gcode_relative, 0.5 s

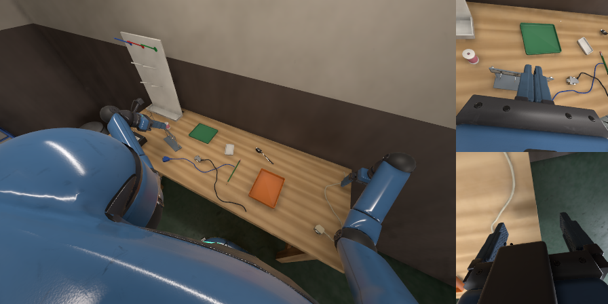R 628 -347 61, 7 -3 -100, 1 -100 3, 94. L 467 621 158, 67 -34 -66, -34 -93 14, 5. Base. Camera 96 35 713, 54 28 -79, 47 -88 0

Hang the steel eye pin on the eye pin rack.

T2 G91 G1 X93.8 Y-61.4 Z-18.7 A1.5 B17.7 C-2.8 S2.0
